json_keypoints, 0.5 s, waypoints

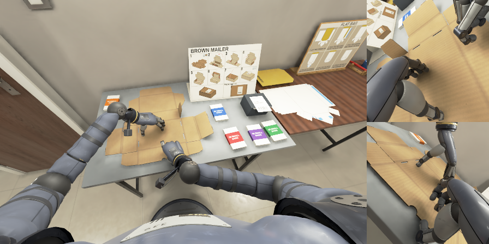R 387 37 10, 28 13 -95, 86 40 31, 28, tips 17 17 107, 16 75 108, 6 43 74, -10 40 66, -21 39 59. L 521 112 16, 1 0 -100, -26 97 0, 89, tips 15 4 125, 21 -98 125, 3 -104 124, -12 -100 122, -27 -98 105. Base. Head -6 54. Camera 118 -8 627, 59 -6 -81, -11 -99 0
{"right": {"points": [353.6, 21.7, 124.0, 366.8, 27.8, 2.5, 408.0, 47.1, 17.4], "thumb": [17.3, 16.6, 107.2], "index": [16.3, 75.3, 107.5], "middle": [6.2, 43.5, 74.3], "ring": [-9.9, 39.9, 65.7], "little": [-21.5, 39.1, 59.4]}, "left": {"points": [519.0, 111.6, 135.9, 506.2, 164.6, 15.8, 534.9, 59.0, 16.0], "thumb": [14.6, 3.6, 125.0], "index": [21.0, -97.6, 125.5], "middle": [3.5, -104.2, 124.1], "ring": [-12.4, -100.0, 121.6], "little": [-27.4, -98.3, 105.5]}, "base": [0.0, 0.0, 0.000], "head": [-0.106, 0.941]}

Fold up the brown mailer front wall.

{"right": {"points": [345.2, 13.1, 127.4, 380.3, 29.6, 11.9, 413.9, 45.4, 32.1], "thumb": [13.9, 21.8, 104.2], "index": [15.9, 75.8, 107.9], "middle": [6.2, 43.6, 74.6], "ring": [-10.0, 39.9, 65.7], "little": [-21.2, 39.1, 59.5]}, "left": {"points": [519.8, 109.4, 119.1, 506.0, 160.5, 1.2, 531.0, 68.5, -2.9], "thumb": [15.4, -1.2, 126.0], "index": [20.5, -96.3, 126.4], "middle": [4.2, -100.4, 125.1], "ring": [-12.5, -99.8, 121.6], "little": [-27.6, -99.9, 105.2]}, "head": [-0.103, 0.940]}
